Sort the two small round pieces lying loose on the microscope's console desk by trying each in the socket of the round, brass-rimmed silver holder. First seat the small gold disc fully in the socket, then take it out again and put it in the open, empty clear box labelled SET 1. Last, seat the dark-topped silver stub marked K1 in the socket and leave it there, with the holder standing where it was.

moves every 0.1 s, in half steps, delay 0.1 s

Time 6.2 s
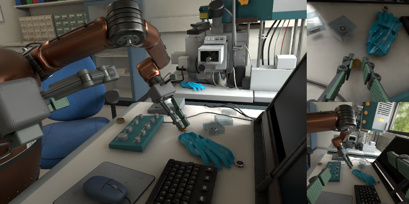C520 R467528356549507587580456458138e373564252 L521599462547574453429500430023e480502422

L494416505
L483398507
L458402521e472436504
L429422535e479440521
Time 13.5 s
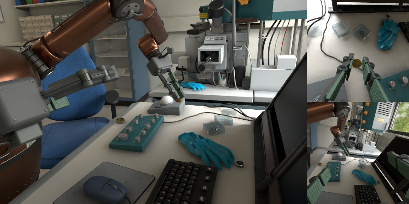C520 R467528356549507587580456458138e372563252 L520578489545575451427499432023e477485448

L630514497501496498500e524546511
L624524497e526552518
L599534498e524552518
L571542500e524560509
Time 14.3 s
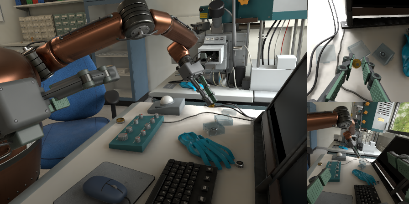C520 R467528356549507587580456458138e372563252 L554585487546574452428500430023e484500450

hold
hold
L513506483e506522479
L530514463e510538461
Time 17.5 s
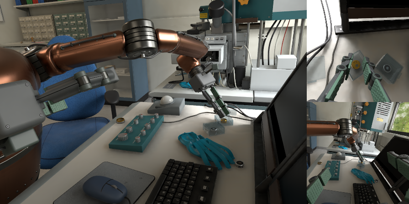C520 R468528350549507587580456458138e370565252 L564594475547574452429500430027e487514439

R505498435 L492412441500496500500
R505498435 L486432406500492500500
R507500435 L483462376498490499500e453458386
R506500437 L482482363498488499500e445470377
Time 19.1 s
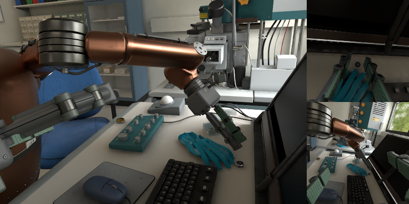C520 R470528328549507587580456458138e364567252 L554589403557573463445500416035e450511379

L501506498
hold
L499500502
hold
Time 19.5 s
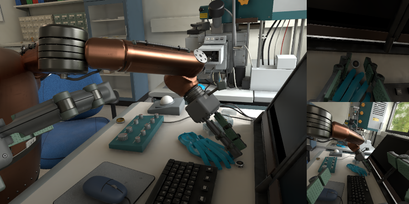C520 R470528328549507587580456458138e364567252 L554592402557573462445500417035e450513379

hold
hold
L499498502
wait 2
L505512497
L510524495
L510536495
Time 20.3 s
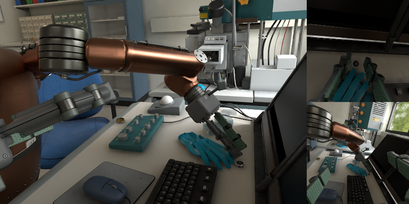C520 R470528328549507587580456458138e364567252 L554593401557573462445500417035e450513379

L507536496
L502528499
L500518500
hold
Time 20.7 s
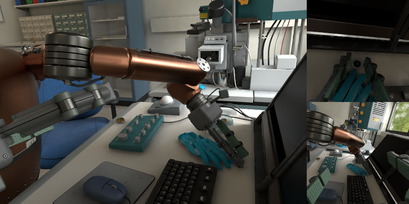C520 R470528328549507587580456458138e364567252 L556598401557573462445500417035e452517379

L498502499
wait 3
L500500500
L499502498
hold
hold
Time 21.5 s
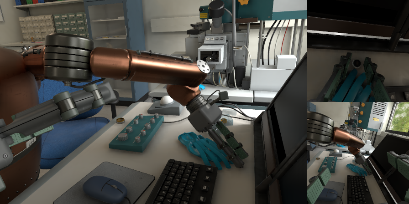C520 R470528328549507587580456458138e364567252 L556599401557573462445500417035e452517379

hold
hold
L499500502500500500477
hold
hold
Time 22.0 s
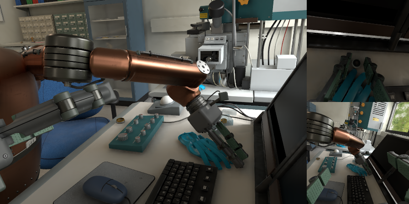C520 R470528328549507587580456458138e364567252 L555600400557573462445500417032e452518379

hold
hold
hold
hold
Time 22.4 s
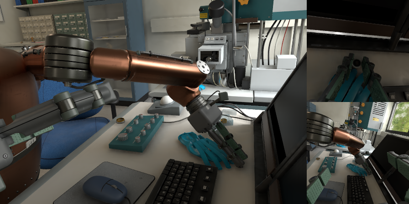C520 R470528328549507587580456458138e364567252 L555600401557573462445500417024e452518379

hold
L500498500
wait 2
L500474500
L498446501
L494410507e482446499
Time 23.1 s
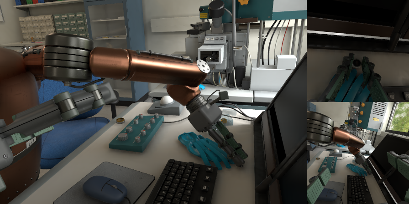C520 R470528328549507587580456458138e364567252 L556598400557573462445500416023e452517379

L483390516
L459400538500502500500
L434424562499504502500
L414458579499506502500
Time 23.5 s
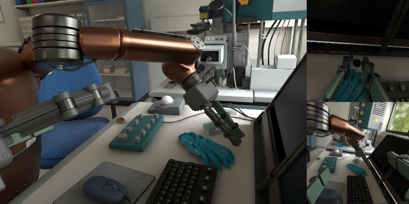C520 R470528328549507587580456458138e364567252 L551581404557573462445500417023e448508378

L405480588499506502500e502464515
L399496593500508500500e512466522
L397500594500508500500
L397500594500508500500
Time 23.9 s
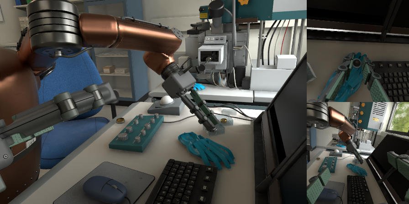C520 R470528328549507587580456458138e364567252 L536577419556573460442500419023e447501380

L397502594499508502500
L397502594499508502500
L397502594
Re501500498 L396502596499506502500e557480567
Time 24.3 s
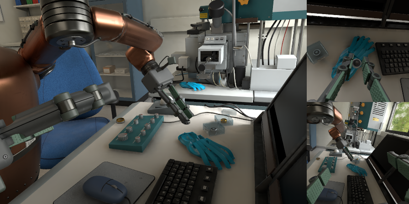C520 R470528328549507587580456458138e364567252 L518577435554573458438500421023e453497386

L397502594501508502500
L397502594500508500500
L397502594500508500500e570472615
L396500596500506500500e560442643
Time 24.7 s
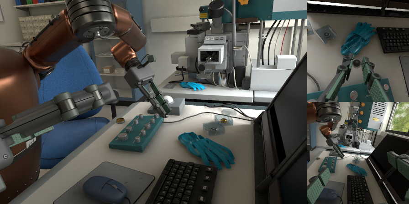C520 R470528328549507587580456458138e364567252 L501577450553573456436500424023e463494398

L396500596499508502500e551432659
L396500596501508502500e537436670
L397504594501508502500e528450671
L397502594502508501500e522470669
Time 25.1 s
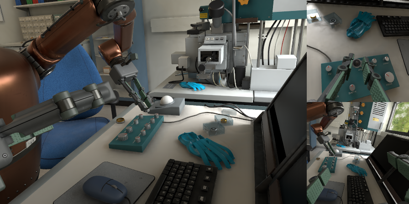C520 R470528328549507587580456458138e364567252 L483577466551573454433500426023e472484423

L397502594e502466676
L396504596501508502500e494480674
L396506596499508502500
L397514594
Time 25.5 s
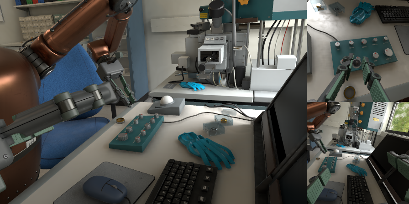C520 R470528328549507587580456458138e364567252 L466577482549573452430500429023e474478453

L403526588502506501500
L420540572502504501500
L443548552
L468538530
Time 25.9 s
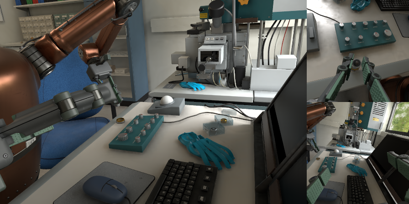C520 R470528328549507587580456458138e364567252 L451582496548572450428500431023e472482479

hold
hold
hold
hold
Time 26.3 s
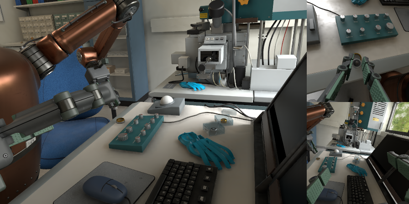C520 R470528328549507587580456458138e364567252 L448586498547573450427500431023e471485487

L509510490
L518520480
L528530469
L531536465
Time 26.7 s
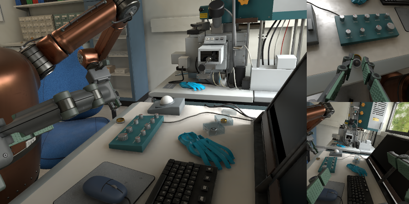C520 R470528328549507587580456458138e364567252 L450588496547573450427500431023e471485486

L525538472
L516538482
L509532492
L503524497
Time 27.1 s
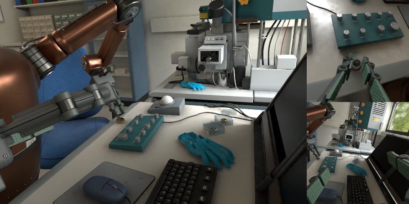C520 R470528328549507587580456458138e364567252 L454594492547573450427500431023e472486485

L500518500
L500514500
L499510502
hold
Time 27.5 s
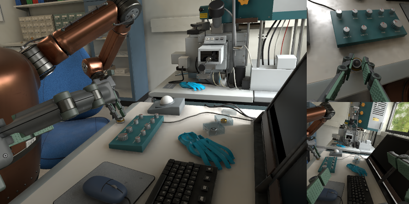C520 R470528328549507587580456458138e364567252 L455597492547573450427500431023e472488487

hold
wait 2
L500502500
L500500500500500500512
hold
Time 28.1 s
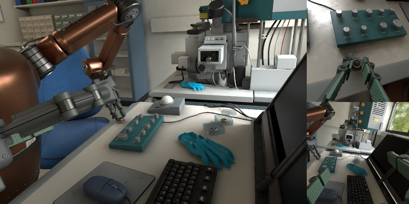C520 R470528328549507587580456458138e364567252 L455597492547573450427500431023e472488487

L500498500
hold
hold
hold
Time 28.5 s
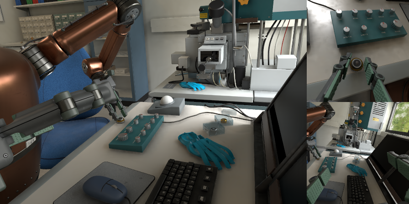C520 R470528328549507587580456458138e364567252 L455597492547573450427500431036e472488487

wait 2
L498478501
L498456501500500500505
L492426506
L485406514500500500517
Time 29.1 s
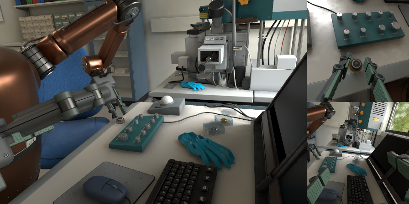C520 R470528328549507587580456458138e364567252 L454593492547573450427500431038e472487485

L473396527
L464396535500500500515e474452484
L464410535e470454497
L470426531e463452506
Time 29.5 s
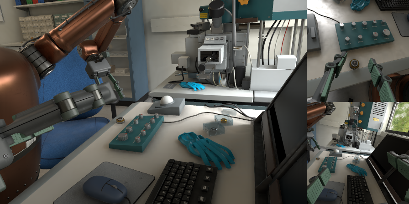C520 R470528328549507587580456458138e364567252 L450576497547573451427500431060e471480479

L479454521e472468508
hold
hold
hold
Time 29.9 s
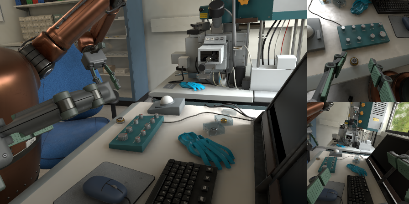C520 R470528328549507587580456458138e364567252 L447569500547573451427500431060e466474479

hold
hold
hold
hold
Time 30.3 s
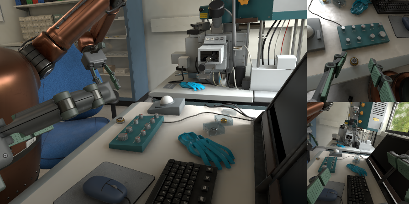C520 R470528328549507587580456458138e364567252 L447569500547573451427500431060e466474479

hold
hold
hold
hold
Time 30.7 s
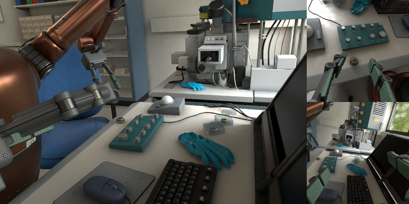C520 R470528328549507587580456458138e364567252 L447569500547573451427500431060e466474479

done
